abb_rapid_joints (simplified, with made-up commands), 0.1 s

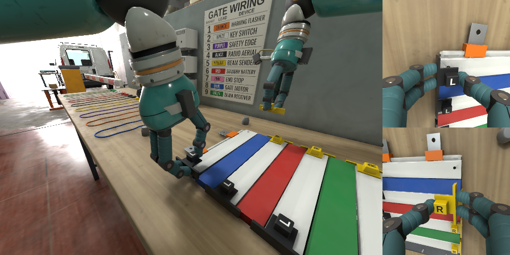R joints 85 50 -57 67 -82 99 -98, 548 -206 965, -18 20 -96, 66 -70 -27, 25, tips 0 -22 146, 12 20 146, -12 20 146. L joints 79 41 -65 116 -112 83 42, 408 3 902, 17 -22 -96, 66 -70 28, 24, tips 0 22 146, 12 -20 147, -12 -20 146. Torso joints 470. Base. Head 0 24. Camera 200 0 1056, 91 0 -41, 0 -100 0
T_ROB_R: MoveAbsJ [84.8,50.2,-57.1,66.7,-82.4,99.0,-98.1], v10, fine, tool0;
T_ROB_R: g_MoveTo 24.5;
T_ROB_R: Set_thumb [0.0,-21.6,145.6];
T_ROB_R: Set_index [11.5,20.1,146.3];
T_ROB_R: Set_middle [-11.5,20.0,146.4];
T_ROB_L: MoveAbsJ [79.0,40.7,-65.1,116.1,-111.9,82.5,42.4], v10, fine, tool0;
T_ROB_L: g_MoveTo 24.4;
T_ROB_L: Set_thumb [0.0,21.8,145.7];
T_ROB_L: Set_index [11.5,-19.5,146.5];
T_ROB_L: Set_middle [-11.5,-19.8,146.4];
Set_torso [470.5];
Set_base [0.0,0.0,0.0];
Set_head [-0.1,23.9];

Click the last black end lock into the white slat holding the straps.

T_ROB_R: MoveAbsJ [84.8,50.3,-57.1,66.8,-82.4,99.0,-98.1], v10, fine, tool0;
T_ROB_R: g_MoveTo 9.6;
T_ROB_R: Set_thumb [0.0,-7.5,141.1];
T_ROB_R: Set_index [11.5,9.8,142.7];
T_ROB_R: Set_middle [-11.5,8.8,142.8];
T_ROB_L: MoveAbsJ [78.0,40.8,-65.4,114.7,-112.3,81.2,40.9], v80, fine, tool0;
T_ROB_L: g_MoveTo 9.7;
T_ROB_L: Set_thumb [0.0,7.3,141.0];
T_ROB_L: Set_index [11.5,-7.4,142.6];
T_ROB_L: Set_middle [-11.5,-7.4,142.5];
Set_base [-0.1,-0.1,0.0];
Set_head [-0.3,23.9];
